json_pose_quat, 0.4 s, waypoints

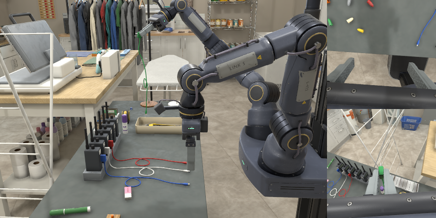R 618 -291 1276, 75 39 -53, 46 -89 0, 9. L 387 376 1005, 0 0 -100, 0 -100 0, 110. Base. Camera 391 1159 1426, 9 -94 -34, -100 -8 -2
{"right": {"position": [0.618, -0.291, 1.276], "rotation": [0.115, -0.849, -0.207, -0.472], "gripper": 0.009}, "left": {"position": [0.387, 0.376, 1.005], "rotation": [0.000, -1.000, 0.000, 0.001], "gripper": 0.110}, "base": [0.000, 0.000, 0.000]}

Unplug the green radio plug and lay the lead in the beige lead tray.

{"right": {"position": [0.596, -0.325, 1.140], "rotation": [0.102, -0.874, -0.153, -0.449], "gripper": 0.000}, "left": {"position": [0.387, 0.376, 1.006], "rotation": [0.000, -1.000, 0.000, 0.000]}}
